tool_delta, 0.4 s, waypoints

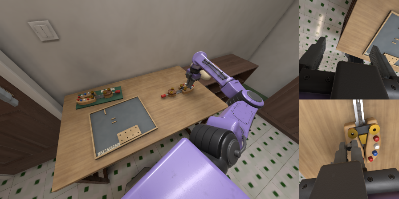R 302 505 587, -1 100 -1, -39 0 92, 12. L -533 277 198, 0 100 0, 78 0 63, 94. Base. Head -39 49. Camera 594, 0 75 66, 100 0 0

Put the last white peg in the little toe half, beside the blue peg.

R485503517499499500488 L500500500 B500500500 E500500
